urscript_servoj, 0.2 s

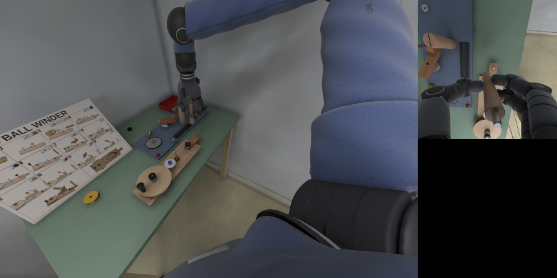R joints 130 39 -124 116 -71 23 -51, 686 -227 172, 1 -1 -100, -84 -54 0, 10, tips 0 -17 158, 15 16 160, -15 14 160. Torso joints 588. Base. Camera 127 -42 577, 63 -32 -70, -45 -89 0
servoj([2.2651, 0.6805, -2.1632, 2.0285, -1.2355, 0.4018, -0.8859])
rq_move(239)
set_thumb([0.000, -0.017, 0.158])
set_index([0.015, 0.016, 0.160])
set_middle([-0.015, 0.014, 0.160])
set_torso([0.588])
set_base([0.000, 0.000, 0.0000])

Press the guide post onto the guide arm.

servoj([2.2096, 0.6933, -2.1540, 2.0390, -1.2250, 0.3635, -0.8776])
rq_move(255)
set_thumb([0.000, -0.010, 0.154])
set_index([0.015, 0.007, 0.156])
set_middle([-0.015, 0.009, 0.158])
